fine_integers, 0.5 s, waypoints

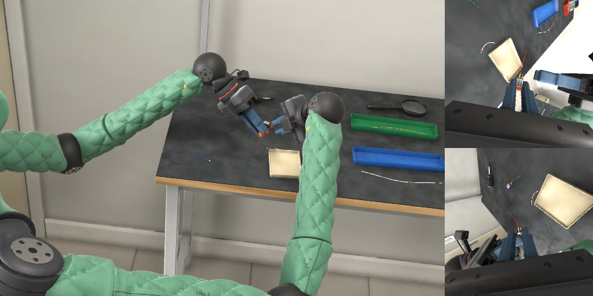R 899 -57 981, 4 73 -69, -3 -69 -73, 14. L 871 -19 959, 33 -68 -65, -2 -70 72, 11. Camera -264 -1127 2112, 53 59 -61, 77 -63 7
89873,-5664,98109,-23275,564,-276,1412,87103,-1912,95886,23113,1400,4010,1100

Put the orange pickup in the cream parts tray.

83984,-17565,100109,-27381,3934,-2232,1412,90030,-6167,92886,29128,-714,5230,46
